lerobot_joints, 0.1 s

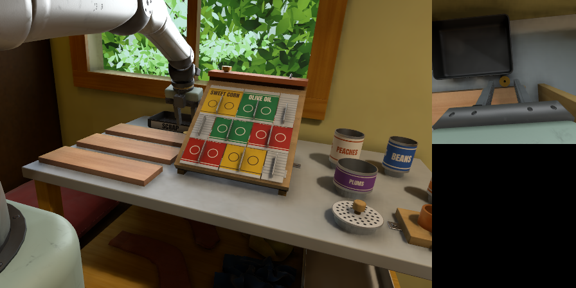R joints -10 78 -4 34 2 52 9, 821 109 52, 28 0 -96, 0 -100 0, 44. Torso joints 577. Base. Camera -46 -257 326, 90 27 -34, 31 -95 6
{"j1.pos": -9.8, "j2.pos": 78.4, "j3.pos": -4.1, "j4.pos": 33.7, "j5.pos": 1.5, "j6.pos": 52.2, "j7.pos": 8.9, "grip.pos": 40, "t1.pos": 576.7, "forward.pos": 0.0, "left.pos": 0.0, "turn_left.pos": 0.0}

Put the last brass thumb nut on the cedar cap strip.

{"j1.pos": -9.8, "j2.pos": 78.8, "j3.pos": -4.1, "j4.pos": 33.2, "j5.pos": 1.6, "j6.pos": 52.3, "j7.pos": 8.9, "grip.pos": 40, "t1.pos": 576.7, "forward.pos": -0.2, "left.pos": 0.0, "turn_left.pos": 0.0}
